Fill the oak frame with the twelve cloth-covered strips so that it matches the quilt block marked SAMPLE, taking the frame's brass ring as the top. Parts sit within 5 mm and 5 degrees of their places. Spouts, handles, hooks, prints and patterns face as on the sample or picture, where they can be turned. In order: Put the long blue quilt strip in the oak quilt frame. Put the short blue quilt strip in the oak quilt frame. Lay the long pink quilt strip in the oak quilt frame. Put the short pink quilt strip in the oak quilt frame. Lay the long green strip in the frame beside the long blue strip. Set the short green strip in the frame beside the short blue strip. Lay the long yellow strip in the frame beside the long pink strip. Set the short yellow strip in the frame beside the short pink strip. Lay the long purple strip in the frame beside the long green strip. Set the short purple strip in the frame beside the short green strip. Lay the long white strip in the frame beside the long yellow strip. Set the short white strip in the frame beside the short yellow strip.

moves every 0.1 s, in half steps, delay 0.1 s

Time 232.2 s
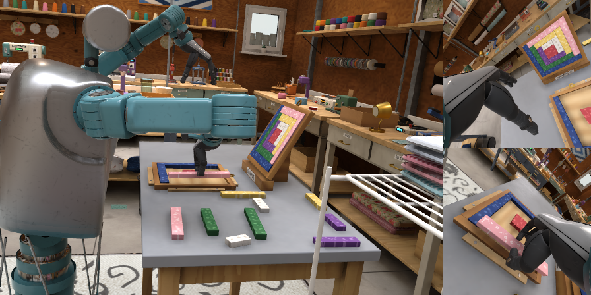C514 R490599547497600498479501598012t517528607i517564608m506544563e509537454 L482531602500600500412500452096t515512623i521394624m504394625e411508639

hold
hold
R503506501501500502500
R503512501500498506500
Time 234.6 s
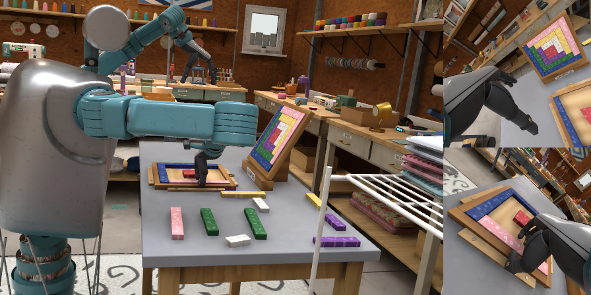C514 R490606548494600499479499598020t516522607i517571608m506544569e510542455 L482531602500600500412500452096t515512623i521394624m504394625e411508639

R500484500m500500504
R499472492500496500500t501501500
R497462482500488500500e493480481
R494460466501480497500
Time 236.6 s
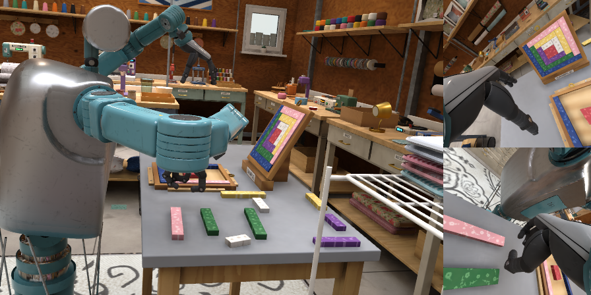C514 R484594493503599512403500525019t517523607i517571608m506544574e487545419 L482531602500600500412500452096t515512623i521394624m504394625e411508639

R495516434506460498500
R494524438504464500500
R494526443504468500500
R496522455502474499500
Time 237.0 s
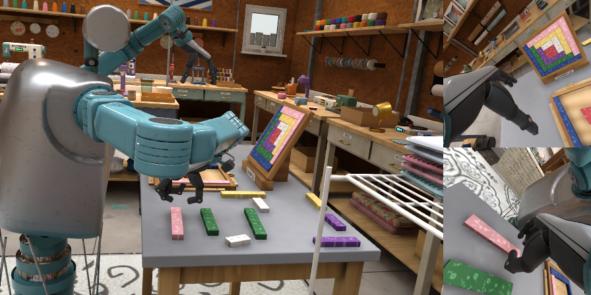C514 R482598480499598518400500498019t517523607i517571608m506544574e479546413 L482531602500600500412500452096t515512623i521394624m504394625e411508639

R497520469502480499500
R497514482500488500500
R500508494500496500500
R500502500
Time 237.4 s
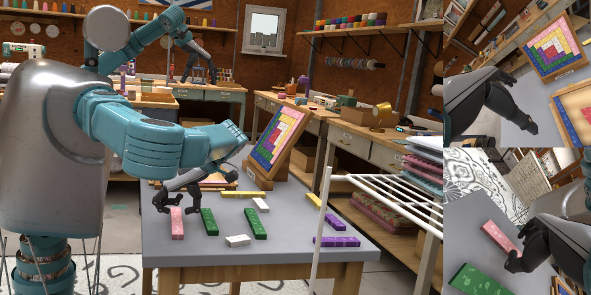C514 R481602474497598519401500485019t517523607i517571608m506544574e475546411 L482531602500600500412500452096t515512623i521394624m504394625e411508639

hold
hold
R500516500
R500530500
R500530500
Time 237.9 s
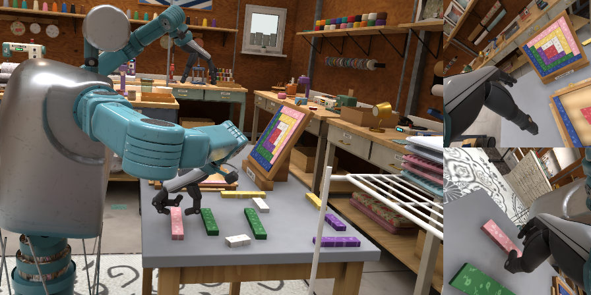C514 R481603474497598519401500485019t517523607i517571608m506544574e476546411 L482531602500600500412500452096t515512623i521394624m504394625e411508639

R501522502
R500512500
R500504500
hold
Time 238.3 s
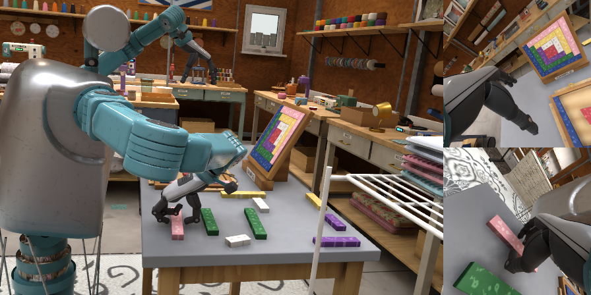C514 R481608474497598519401500485019t517523607i517571608m506544574e476547411 L482531602500600500412500452096t515512623i521394624m504394625e411508639

hold
Rt500505499i500495500
hold
Rt500504500i500495500
Ri500495500
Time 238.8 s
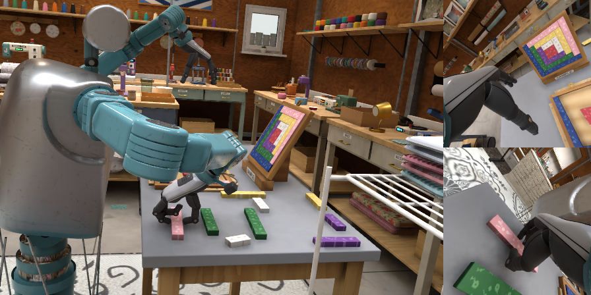C514 R481608474497598519401500486013t517527606i517567608m506544574e476547411 L482531602500600500412500452096t515512623i521394624m504394625e411508639

Rt500499500i500499500
Rt500499499i500498499
Rt500502498i501497498m500500497
Rt500503499i501496498
Rm500500497
